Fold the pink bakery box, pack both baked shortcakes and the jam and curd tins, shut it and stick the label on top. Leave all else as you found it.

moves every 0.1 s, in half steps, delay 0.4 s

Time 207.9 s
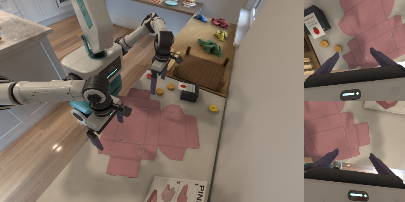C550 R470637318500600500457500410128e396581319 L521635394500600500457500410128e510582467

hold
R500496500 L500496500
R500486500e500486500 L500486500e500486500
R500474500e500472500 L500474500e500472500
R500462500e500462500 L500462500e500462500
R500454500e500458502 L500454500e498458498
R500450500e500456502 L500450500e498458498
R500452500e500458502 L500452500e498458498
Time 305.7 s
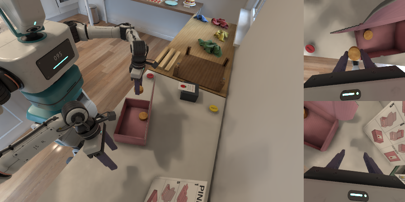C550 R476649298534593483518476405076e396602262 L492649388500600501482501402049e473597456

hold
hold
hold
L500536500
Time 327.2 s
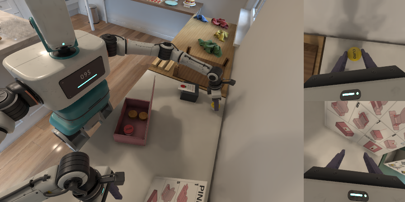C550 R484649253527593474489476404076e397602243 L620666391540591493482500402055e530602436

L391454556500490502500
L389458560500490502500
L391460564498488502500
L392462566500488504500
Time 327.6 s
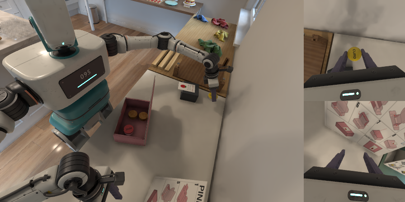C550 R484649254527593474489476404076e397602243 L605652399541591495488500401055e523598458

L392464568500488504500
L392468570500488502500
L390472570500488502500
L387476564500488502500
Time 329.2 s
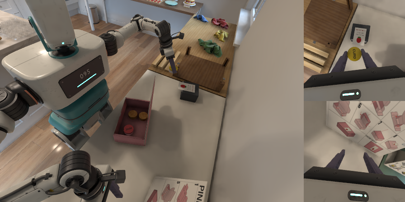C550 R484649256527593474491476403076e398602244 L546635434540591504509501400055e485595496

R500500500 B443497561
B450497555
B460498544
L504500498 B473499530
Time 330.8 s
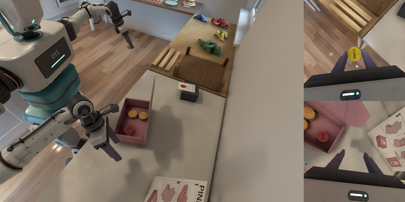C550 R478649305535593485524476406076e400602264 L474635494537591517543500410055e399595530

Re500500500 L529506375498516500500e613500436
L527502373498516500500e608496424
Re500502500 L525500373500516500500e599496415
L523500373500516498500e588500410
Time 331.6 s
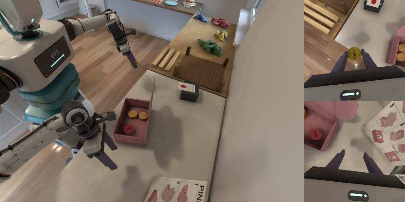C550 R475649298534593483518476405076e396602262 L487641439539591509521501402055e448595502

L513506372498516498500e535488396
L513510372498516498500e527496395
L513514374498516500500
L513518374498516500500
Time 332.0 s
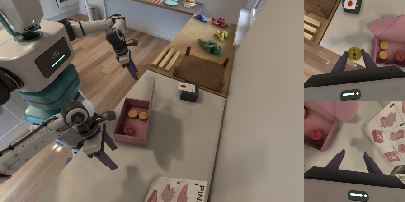C550 R476649298534593483518476405076e396602262 L491641411540592505510501400055e460592479

L513522374498516498500
L515524374498516498500
L521524376498516498500
L525528377498516498500
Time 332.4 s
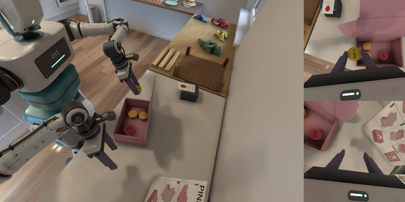C550 R476649298534593483518476405076e396603262 L493643387540592500500501400055e464591461

L528528387498514498500
L518518430498510498500
L508506477
hold
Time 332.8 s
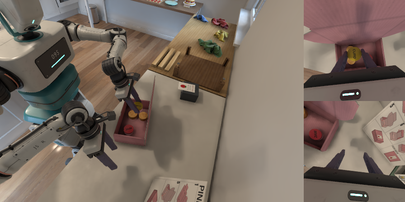C550 R476649298534593483518476405076e396602262 L497649356540592496487501401055e462595431

hold
hold
hold
R500500498500502500500
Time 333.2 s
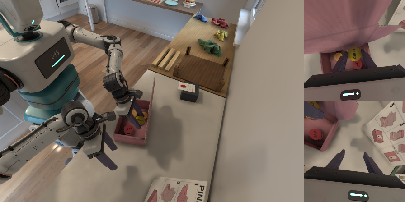C550 R476649298534593483518476405076e396602262 L500652344540591493482500402055e459596423

hold
hold
hold
L502536500
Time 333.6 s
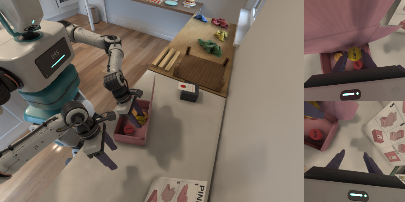C550 R476649298534593483518476405076e396602262 L500652344540591492482500402055e459596423

L502574500
L502586498
L500580500500500500500
L498568500e496530496
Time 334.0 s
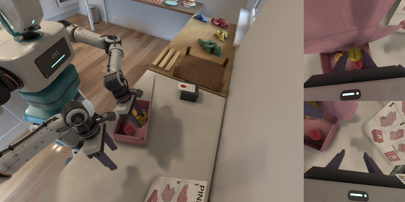C550 R475649297534593483517476405076e396602262 L501655344540591492482500402055e459598423

L500556500
L500540500
L498526500
L500512500
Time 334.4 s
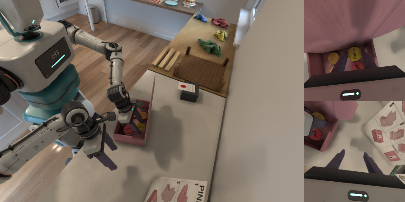C550 R476649297533593483517476405076e396602262 L501673344540591493482500402055e458607423

hold
hold
hold
L498500500500500500511
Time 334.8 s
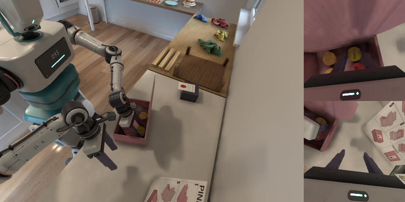C550 R476649297533593483517476405076e396602262 L501679344540591493482500402055e457610422

hold
hold
hold
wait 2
R512488497499488506500 L502476500
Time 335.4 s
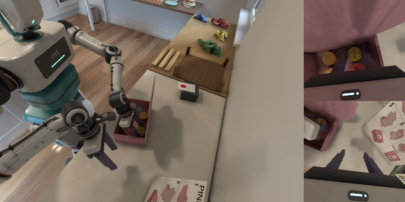C550 R476649297533593483517476405076e396602262 L501679344540591493482500402058e457610422

R529468491495468516500 L502436500
R546460496494454521500e556474525 L500400500
R555466509494448523500e567474534 L500382500e506436501
R560468519494448521500e540490522 L492386519506512503500e509434515
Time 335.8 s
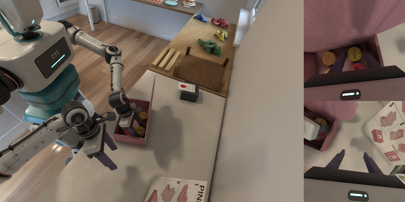C550 R476648297532593483521476405076e397602263 L501677344540591492482500402066e457609422

R560468525496448520500e532494521 L474406549517532509500e516444541
R559462529496448520500e580468561 L468424569521548512500e519456558
R559452531496448520500e583456575 L475434577523554512500e518462561
R553448531498446518500 L485440582521556514500e512464565
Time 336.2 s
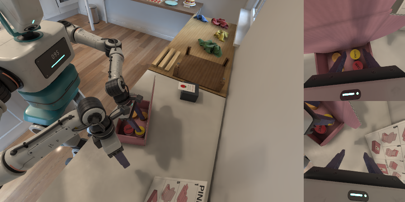C550 R488640298522597490558479421076e410597269 L500654345539592492478501402066e459597424

R545444530501446516500 L491440583519556514500e510468561
R538450541503448516500 L500440586519556514500
R533460553503448516500 L506440588517556514500
R522478546503458512500 L514442589515556515500e497462555
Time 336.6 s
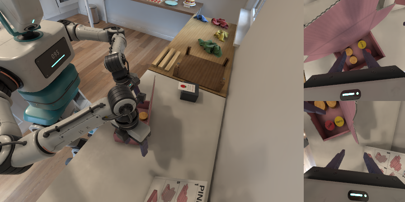C550 R499632304511599494583488446076e423592280 L495640359530595494447511416066e462590434

R510490521502480504500 L524444586513556515500e492452547
L537454577511556515500e489452533
L550470564509558515500e491468509
R502502500 L560488547507552513500
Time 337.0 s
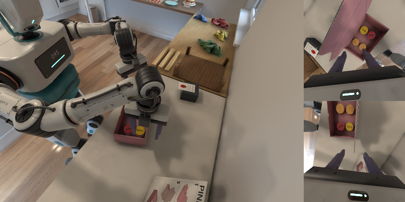C550 R507622315498600500599502486076e438580305 L496625380516599496413513452066e463581451

L564508524505542510500
L563520508505534508500
L556522503505530506500
L534514501502518502500
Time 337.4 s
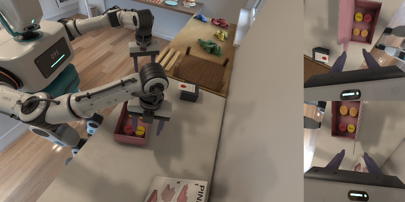C550 R507622316499600500599501487076e438580305 L506618395504600498400504492066e462574453

hold
L502502500
hold
R500508500500500500462 L502508500500500500472
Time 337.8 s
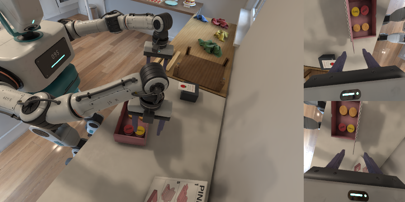C550 R507622315499600500599501487076e438580305 L516621396498600500401498512066e461576440

R498532500 L500532500
R498556500 L498558500
R498568498 L498568500500500498500
R498562500 L498560500
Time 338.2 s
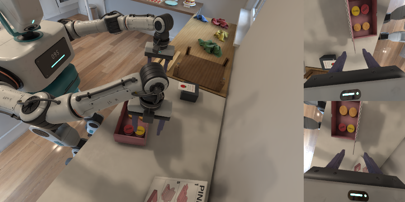C550 R507622316499600500599501487076e438580305 L517622396499600500401499513066e461576440

R498534500 L498536500
R500510500
hold
hold
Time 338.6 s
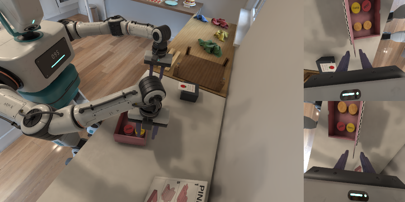C550 R506635316499600500599501487038e437589300 L516635396499600500401499513038e463583447

hold
hold
R500498500500500500462 L500500500500500500462
hold
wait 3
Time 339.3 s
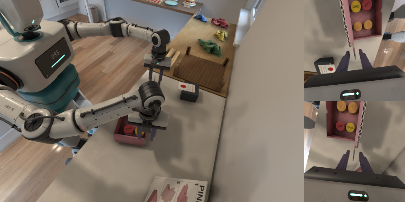C550 R506636316499600500599501487038e437589299 L516636396499600500401499513038e464584447

hold
R498500500500504500500 L498500500500496500500e500492502
R490500503500524500500 L490500499500476500500
R482500506500544500500 L482500500500456500500
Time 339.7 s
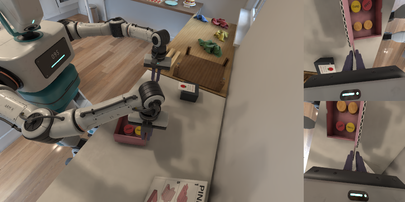C550 R506636316499600500599501487002e437589299 L516636396499600500401499513002e464584447

R479500508500552500500e484506475 L478500498500450500500
R477500510500552500500e484502475 L478500496500448500500
R479500512500552500500 L475500494500448500500
R481500514500552498500e490498483 L475500492500446498500
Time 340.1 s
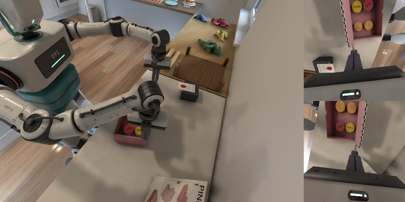C550 R505636316499600500597501475002e435590297 L515636397499600500400499500002e464584450

R481502516500552498500e486492481 L477500490500446498500
R482502518500554498500e489494485 L479500488500448498500
R484502518500554498500 L481500486498448498500
R486502519502552498500 L480500484498448498500
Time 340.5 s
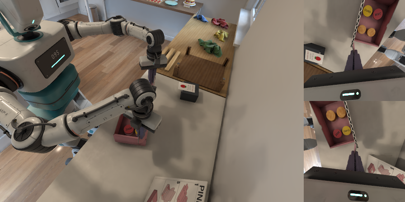C550 R500636318501600500580499440002e432591292 L510636396501600500407501462002e464584454

R488502519502552498500 L482500482498448498500
R490502521502552498500 L484500481498448498500e499490492
R492502523502552498500 L486500481498448498500
R494502523502552498500 L488502479498448498500
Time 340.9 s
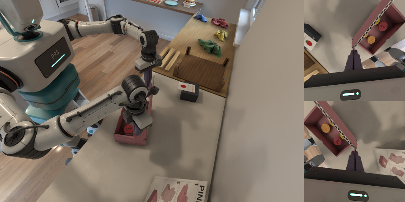C550 R497637322503600500550498414002e430591288 L506637393503600500429502429002e464584456

R496502522504552498500 L490502479496448498500
R496504520503548494500 L490502481495452494500
R487510515501532484500e482504476 L485508489495468486500
R479516508498516474500 L478514496496484476500
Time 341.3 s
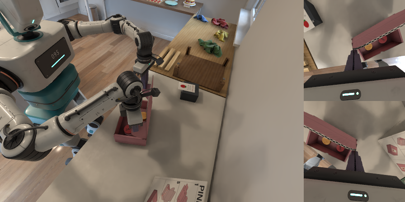C550 R495637326505600499513499401002e430592288 L502637389505600500462502407002e464583454

R472520505497504468500 L472520503495496468500
R472524503495500466500 L472522505495500466500
R474526502495498466500 L472524505497502466500
R474528502495498466500 L474526504497502466500e496498524
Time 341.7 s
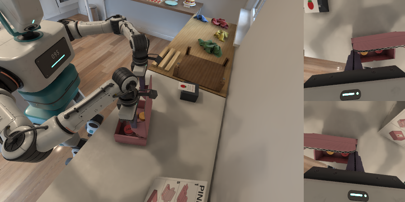C550 R493638330511599498485500401002e429593286 L500638386511599499490500401002e464583455

R476530500495500466500 L476528504497502466500
R478530500495500466500 L478528504497500466500
R480532500493498466500 L480530506497500466500
R482530502493498470500 L482528504495502470500
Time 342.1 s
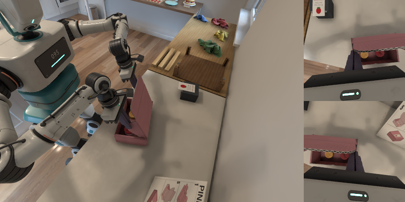C550 R487643331540591495484501401002e416599273 L494643387540591495490499400002e463584466

R490518501497500484500 L490516501497500484500
hold
L500500500500500500500
R500500500 L500500500
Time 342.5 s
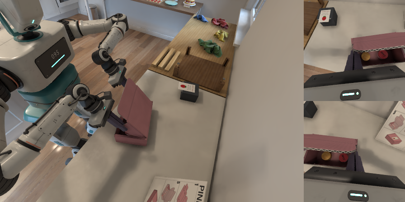C550 R482650331563577492486501401002e407606268 L489650388563577492489499401002e463587465

hold
L500500500500500500540
L500500500500500500540
L500500500498500500540
L500500500498500500540
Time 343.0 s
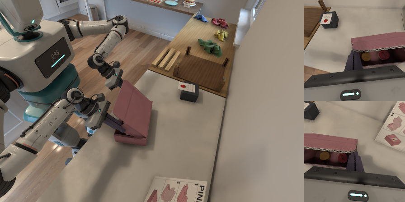C550 R481651331566574492486501401002e407606268 L488651388566575492489499401002e464587464

L500500500500500500540
L500500500500500500540
L500500500500500500540
L500500500500500500540
L500500500500500500540
L500500500500500500521
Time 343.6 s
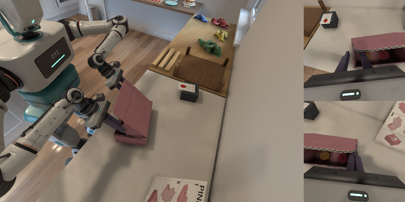C550 R481651331566575492486501401002e407606268 L488651388566575492489499401042e463588465

hold
hold
L494494501500500502500
L472470503501500510500
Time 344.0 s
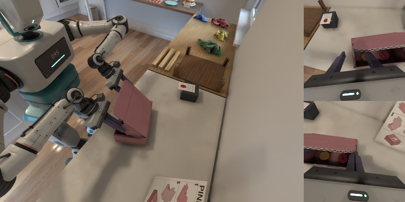C550 R481651331566575492486501401002e407606268 L488651388566575492489499401086e463588465

L448442507504498522500
L433426510505498538500e489446507
L425420511508504545500e487446509
L423414517514518543500e487456511
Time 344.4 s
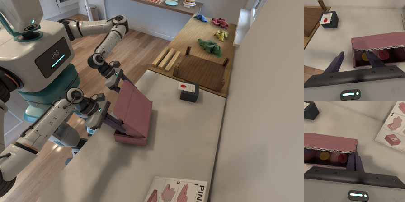C550 R481651331566575492486501401002e407606268 L488651388566575492489499401086e463587465

L438418520517532537500
L474436502518544524500
L511456483519552512500e494472480
L535470469517554507500e493468472
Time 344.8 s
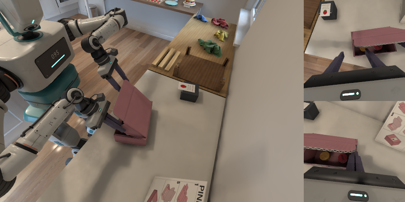C550 R481651331566575492486501401002e407606268 L474636389546589494488500401086e461578466

L547476462514554505500
L551478459514554503500
L551478459514556501500
L551476461514556501500
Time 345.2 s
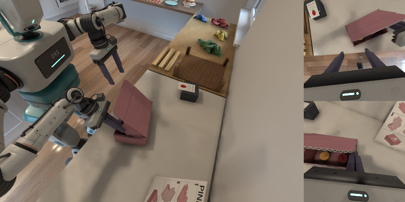C550 R481651331566575491486501401002e407606268 L469621389526596496453509412086e459569464

L547482464512552501500
L534500475508536499500
L519516486504520498500
L508522495
